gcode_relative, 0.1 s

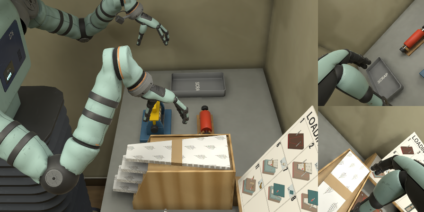R 525 -170 309, -1 0 -100, 100 0 -1, 81, tips 13 -10 103, 18 89 104, 3 90 105. L 465 297 268, -1 0 -100, -100 0 1, 81, tips 13 10 103, 18 -89 104, 3 -90 105. Base. Camera 578 -919 952, -7 78 -63, 100 4 -6

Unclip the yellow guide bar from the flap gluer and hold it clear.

T1 G91 G1 X-0.3 Y-0.3 Z0.0
T2 G91 G1 X-0.4 Y-0.3 Z0.2
M100 (base) 4.8 -0.4 -0.1
